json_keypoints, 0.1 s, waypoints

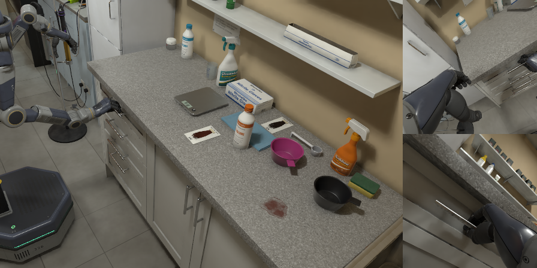R 542 -161 782, 83 1 -56, 56 1 83, 0, tips 15 47 121, 24 49 124, 5 46 123, -11 43 120, -27 49 108. L 400 105 1001, 5 -9 -99, -100 -1 -5, 72, tips 15 -3 124, 21 -90 125, 4 -90 125, -12 -91 121, -28 -92 108. Base. Camera -45 -1511 1797, 52 59 -62, 80 -59 10
{"right": {"points": [442.3, -161.4, 849.7, 535.9, -160.9, 774.0, 547.1, -160.7, 790.5], "thumb": [15.3, 47.2, 121.3], "index": [23.7, 48.9, 124.1], "middle": [5.1, 46.5, 122.7], "ring": [-11.3, 42.6, 119.7], "little": [-26.7, 49.0, 108.4]}, "left": {"points": [393.7, 116.0, 1120.4, 353.8, 104.7, 998.8, 445.7, 105.6, 1003.3], "thumb": [15.0, -3.4, 124.3], "index": [21.0, -90.4, 125.1], "middle": [3.8, -90.4, 125.0], "ring": [-12.0, -90.9, 121.4], "little": [-27.7, -92.3, 108.1]}, "base": [0.0, 0.0, 0.000]}

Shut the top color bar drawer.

{"right": {"points": [443.5, -160.8, 851.6, 535.7, -160.2, 774.1, 547.5, -160.2, 790.9], "thumb": [18.3, 71.0, 107.4], "index": [19.5, 35.3, 117.3], "middle": [5.1, 41.8, 120.3], "little": [-26.0, 48.3, 108.4]}, "left": {"points": [393.3, 116.0, 1120.6, 353.1, 104.7, 998.9, 445.6, 105.5, 1003.5], "thumb": [15.1, -3.3, 124.3], "middle": [3.7, -90.8, 125.0], "ring": [-12.1, -90.0, 121.5], "little": [-27.7, -92.4, 108.2]}, "base": [-0.1, 0.1, 0.000]}
